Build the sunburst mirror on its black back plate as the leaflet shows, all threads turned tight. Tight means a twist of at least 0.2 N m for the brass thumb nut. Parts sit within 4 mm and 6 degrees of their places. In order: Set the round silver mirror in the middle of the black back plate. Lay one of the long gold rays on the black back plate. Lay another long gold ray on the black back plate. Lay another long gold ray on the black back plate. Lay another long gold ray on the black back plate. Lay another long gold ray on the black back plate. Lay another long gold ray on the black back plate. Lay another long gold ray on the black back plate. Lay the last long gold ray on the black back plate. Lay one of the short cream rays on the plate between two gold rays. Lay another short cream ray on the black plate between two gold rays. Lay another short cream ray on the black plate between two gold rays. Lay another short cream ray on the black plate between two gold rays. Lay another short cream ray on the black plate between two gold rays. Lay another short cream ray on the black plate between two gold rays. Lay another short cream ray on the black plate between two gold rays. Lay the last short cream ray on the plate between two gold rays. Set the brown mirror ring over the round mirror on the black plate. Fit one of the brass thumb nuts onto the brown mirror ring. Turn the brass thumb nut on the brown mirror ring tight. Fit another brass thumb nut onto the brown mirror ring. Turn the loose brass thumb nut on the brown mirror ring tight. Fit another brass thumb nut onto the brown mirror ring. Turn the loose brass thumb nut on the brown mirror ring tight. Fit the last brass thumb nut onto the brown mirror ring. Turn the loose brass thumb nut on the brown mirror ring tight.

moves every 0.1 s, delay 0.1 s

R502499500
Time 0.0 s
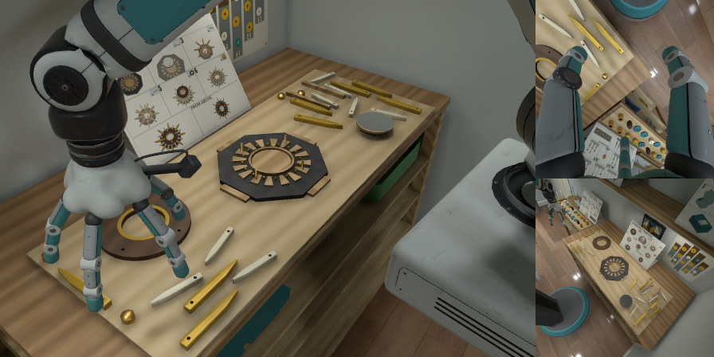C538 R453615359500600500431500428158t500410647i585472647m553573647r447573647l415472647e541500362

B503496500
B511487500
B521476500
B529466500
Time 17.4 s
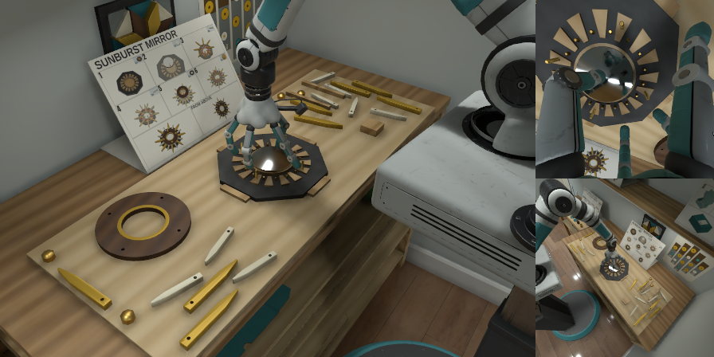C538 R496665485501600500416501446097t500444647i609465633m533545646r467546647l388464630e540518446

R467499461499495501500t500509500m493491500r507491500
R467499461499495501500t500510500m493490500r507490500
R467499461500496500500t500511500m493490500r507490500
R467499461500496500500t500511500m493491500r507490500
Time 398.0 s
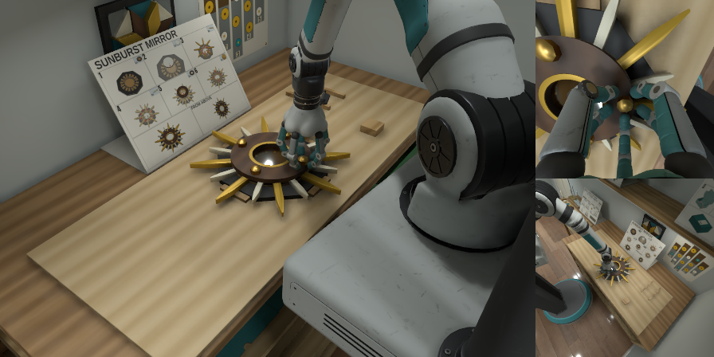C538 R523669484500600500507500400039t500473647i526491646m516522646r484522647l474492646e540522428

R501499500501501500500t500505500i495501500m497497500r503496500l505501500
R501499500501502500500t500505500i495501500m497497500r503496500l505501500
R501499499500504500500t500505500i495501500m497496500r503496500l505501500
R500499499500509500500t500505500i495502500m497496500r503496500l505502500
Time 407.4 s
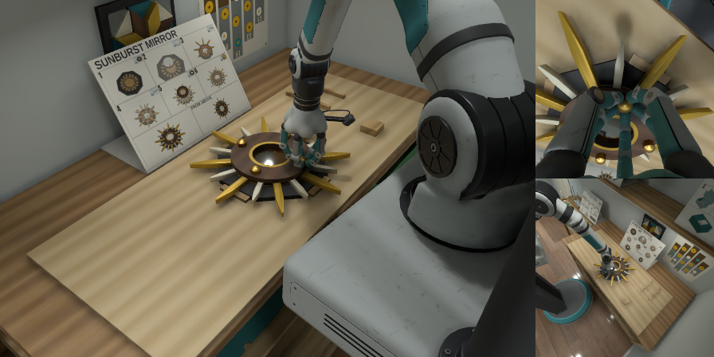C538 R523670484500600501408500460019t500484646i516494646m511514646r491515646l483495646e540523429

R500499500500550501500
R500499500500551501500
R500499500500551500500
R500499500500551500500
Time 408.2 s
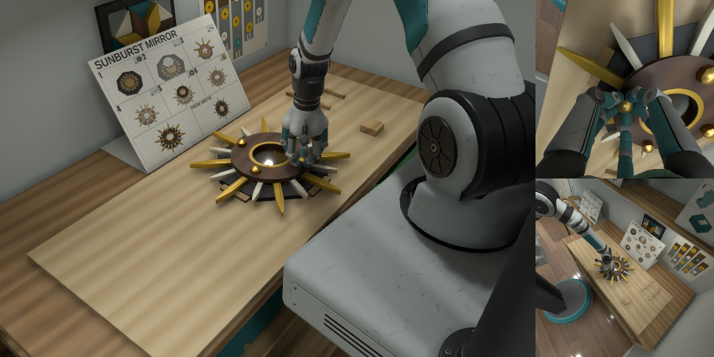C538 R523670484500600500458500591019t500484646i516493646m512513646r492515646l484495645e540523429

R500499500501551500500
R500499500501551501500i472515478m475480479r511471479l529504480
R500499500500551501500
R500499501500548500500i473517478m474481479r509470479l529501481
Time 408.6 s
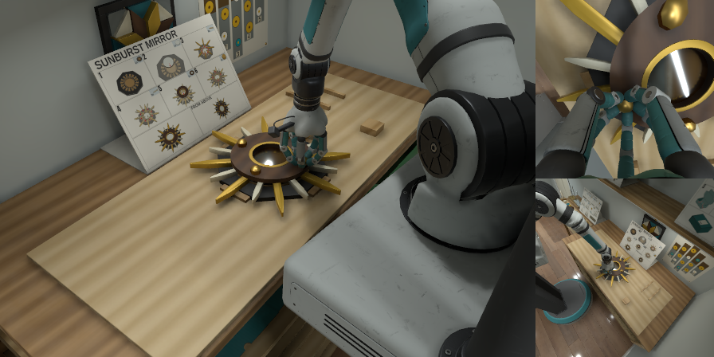C538 R523670483500600500532500595019t500484646i515492646m514512646r494516646l484497645e540523429

R500499501501542500500
R501499500501533500500t501521486i476520478m472485479r507468478l532496479
R501499500501524500500t501521486i477521479m471487480r504466478l533492479
R501499500500513500500t501521486i478523479m469489480r502465478l533488479
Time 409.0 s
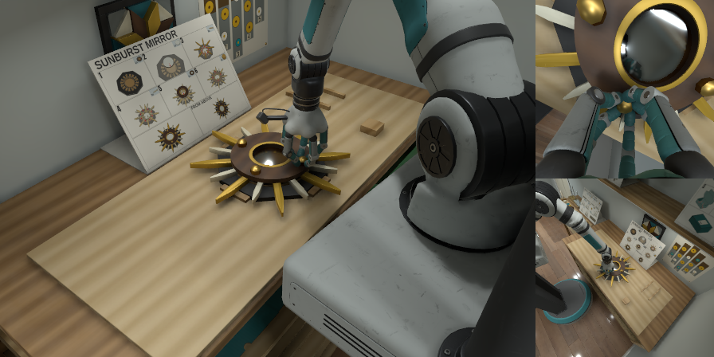C538 R523670484500600500581500559019t500484645i512490645m516507645r498518645l483502645e539523429

Rt501521487i479524479m468490481r501464478l533487479
R501499500501502500500t501521487r500464478l534486479
Rt501521486i480525479m467491480l534485478
Rt501521486i480526479m467491480r500463477l534484478
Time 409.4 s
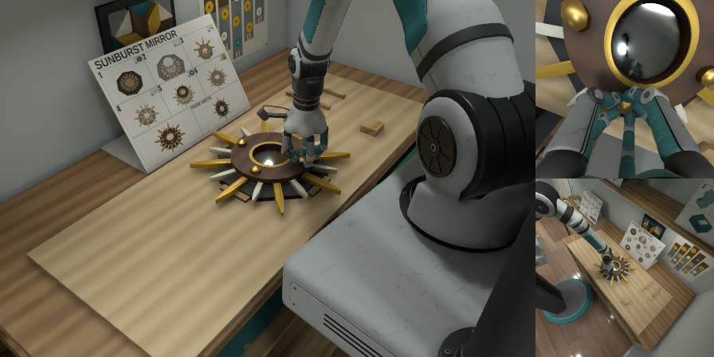C538 R523670484500600500586500551018t500484645i513490645m515508645r497518645l483500645e540523429

Rt502521486m467491480r499463477l535483477
Rt502521486i480526479m467491480l535484477
R502499499t502522486i480526479
Rt502522486m472487480l536487477
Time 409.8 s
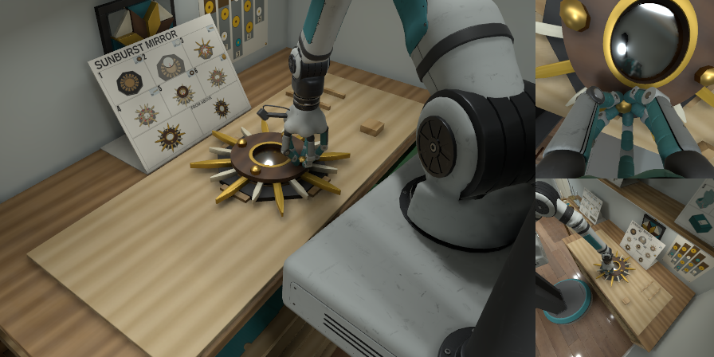C538 R523670484500600500586500551018t500483646i514494645m510513645r494516646l482497646e540523429

Rt501522486i478524477m492472481r502466479l535492478
R502500497t501523486i478514481r508467477l518526483
Rt500523486i485489494m505480491r521488486l518526483
R502500499500501500500r521500492
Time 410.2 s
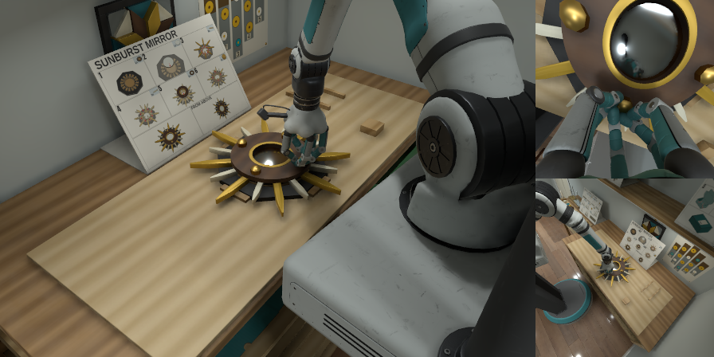C538 R523670484500600500587500550018t500483646i504514634m488511636r485492636l493482642e540523429

R502500499500505500500m506480492
R502500499500512500500
R502500499500516500500m506479490
R502501500500518500500i485488493m505478489l519523482
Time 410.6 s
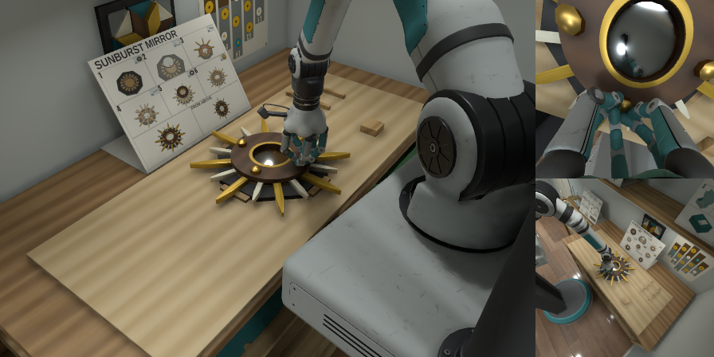C538 R523670484500600501591500542017t500484646i505515635m489512637r485494637l493484643e540523429

R502501500500517501500m505480491
R502501501500514501500
R502502501500509500500
hold
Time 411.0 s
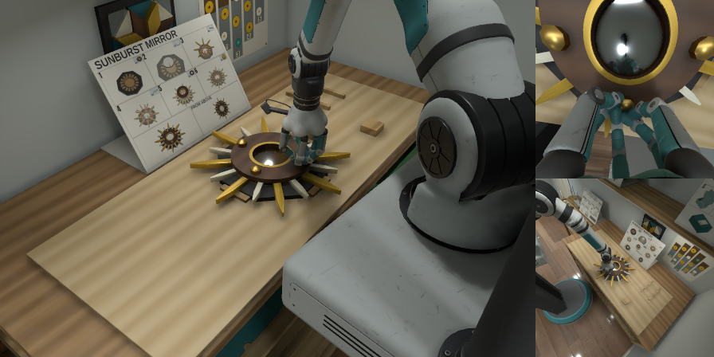C538 R523669483500600501598500520014t500484646i506515635m490511637r487496638l492486643e540522428

Rt500520487i483489492r519496489
R502502502500501501500
hold
Rt500518489i484493492m501483490r516493490l519516483
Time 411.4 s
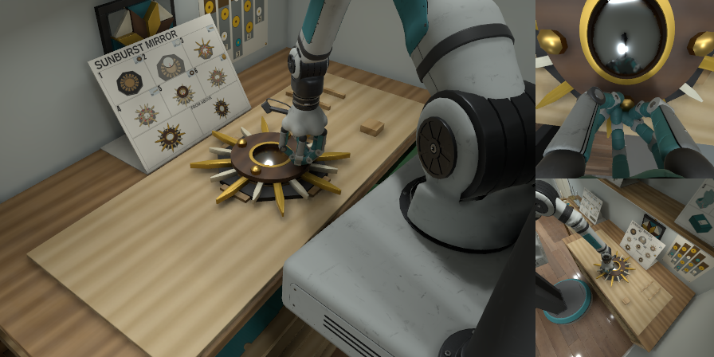C538 R523669483501600500598499517014t500484646i507515635m490512637r487496638l492486643e539523428

Rt500508496i494498497m501492497r507497496l509508494
Rt500500499i500500501m501500500r500501500l501500500
Rt500500499i501500500l500500499
Rt500500499i504497503m505502502r500504501l498501500
Rt500498499i508492505m507506504r500510504l496502500
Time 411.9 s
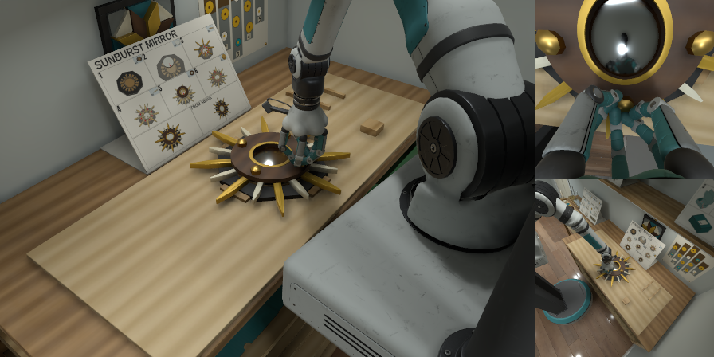C538 R523670484500600500599500517019t500481647i508515636m489513638r485496638l489484644e540523429

Rt500497500i508492505m508507504r499512505l495502501
Rt500494500i514484508m517510507r495518507l491501501
Rt500490500i520481508m522509506r496527507l487504501
Rt500489500i525480507m518509504r493529505l485503501
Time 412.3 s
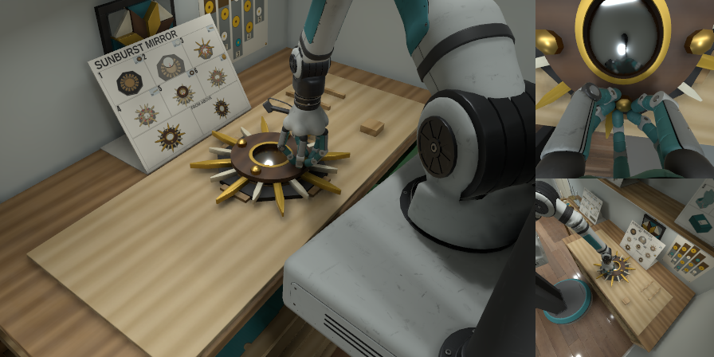C538 R523670484500600500599500516029t500476646i519504642m503521643r481510643l481486645e540523429

Rt500485501i518485503m514508502r496519502l486499501
Rt500483501i511492501m511509501r496510501l484498501
Rt500483500i510494501m510508501r497505500l483498501
Rt500487499i508496500m508507500l485499500
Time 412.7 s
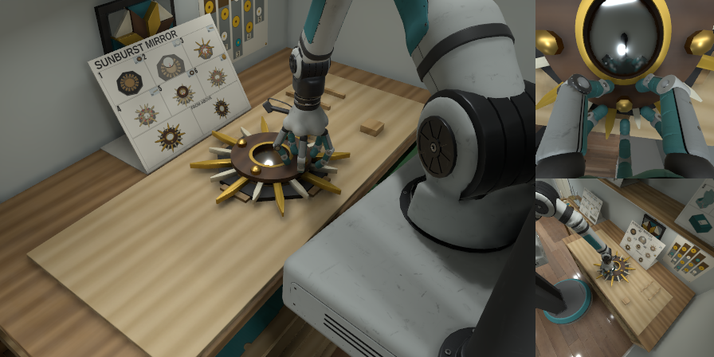C538 R523670484500600500599500517064t500458647i538487646m521531646r476533647l464487646e540523429

Rt500498500i507497500m506506500r499501500l489499500
Rt500505500m501501500l499499500
R500499499t500506501m499499500l505500500
R500492499t500504499i496502499m495494498r504494498l507501499
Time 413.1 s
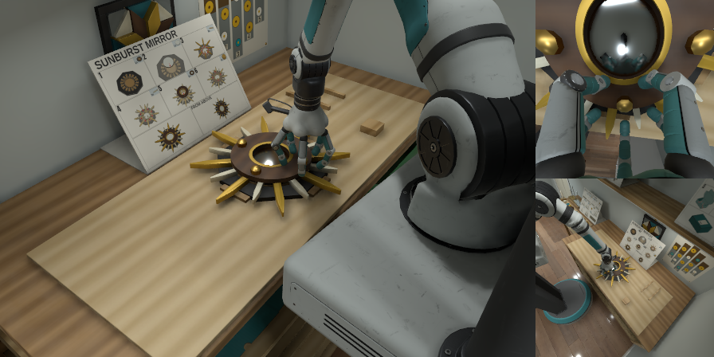C538 R523670484500600501599500517073t500454646i544485646m527536646r475535647l454486646e540523429

R501482499t500513496i478508494m487483493r512483493l520506494
R502470496t500520493i468511489m482476489r517477489l528509490
R503461491t500497502i504499502m504506503r495507502l497499502
R506458484m510514506
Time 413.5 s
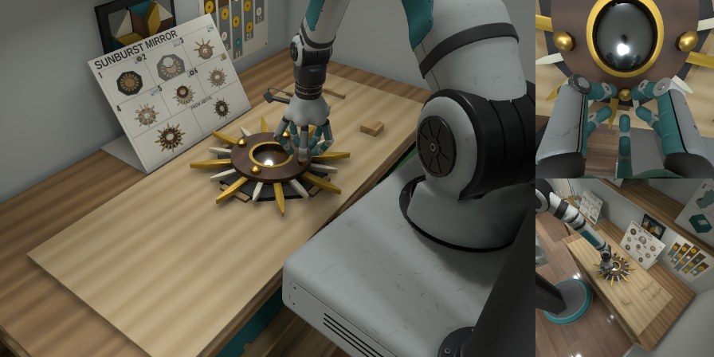C538 R524661483500600501599500517033t500470642i522493640m513518639r488517639l476493640e541518425

R508459477
R511464470
R513471463
R515477459l499499500
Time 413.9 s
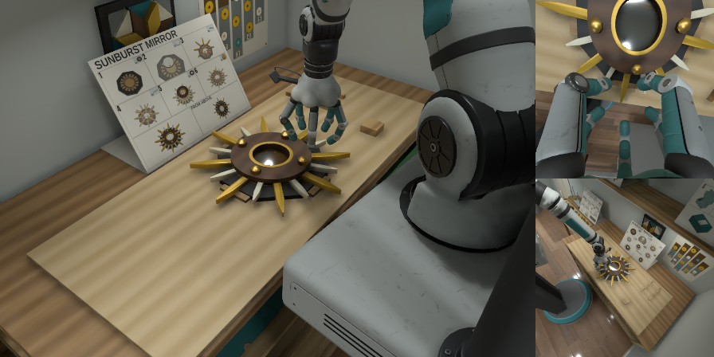C538 R528644472500600501599500517069t500457647i541487646m525534646r475534646l460487647e545503412

R515481457
R515484459
R513485463
R511488470
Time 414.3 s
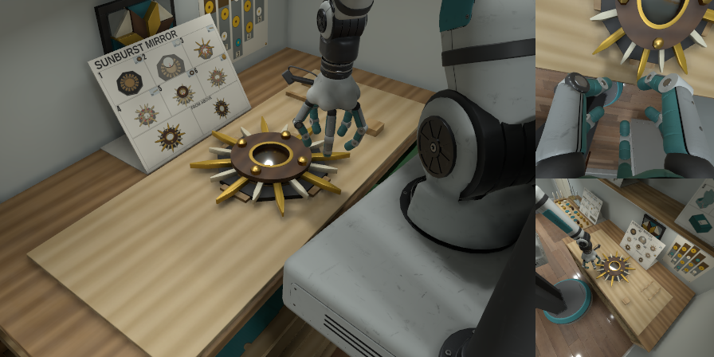C538 R534636454500600501599500517070t500457647i541486647m525534646r475535646l459487647e550493396

R508491478
R505495488
hold
hold
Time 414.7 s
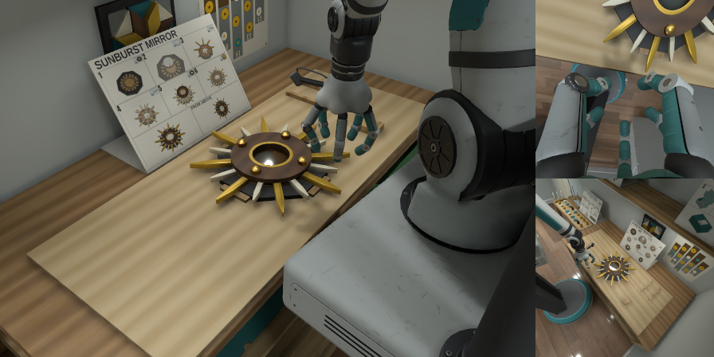C538 R537633446500600501599500517070t500457647i541486647m525534646r475535646l459487647e553489386

hold
hold
hold
hold
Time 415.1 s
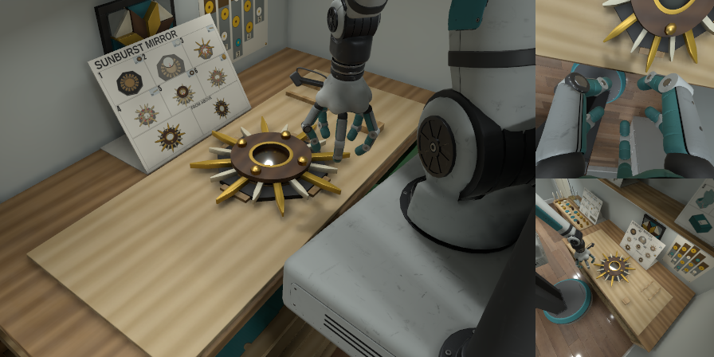C538 R537633446500600500599500517070t500457647i541486647m525534646r475535646l459487647e553489387

hold
hold
hold
hold
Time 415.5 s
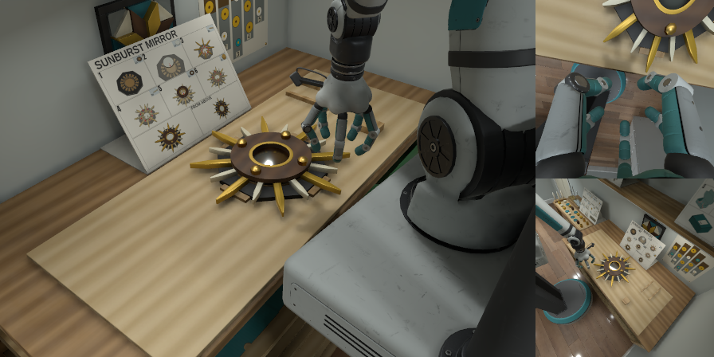C538 R537633446500600500599500517070t500457647i541486647m525534646r475535646l459487647e553489387

hold
hold
hold
hold
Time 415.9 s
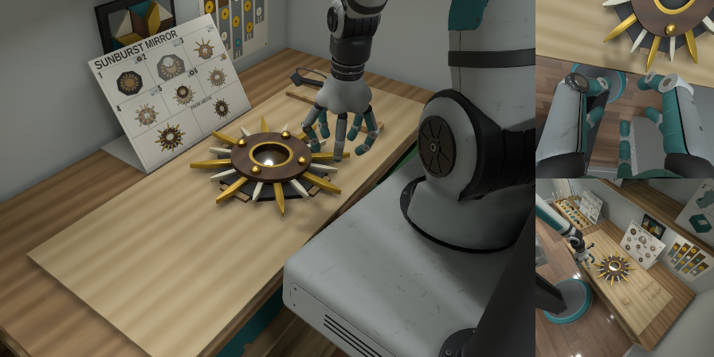C538 R537633446500600500599500517070t500457647i541486647m525534646r475535646l459487647e553489387

done
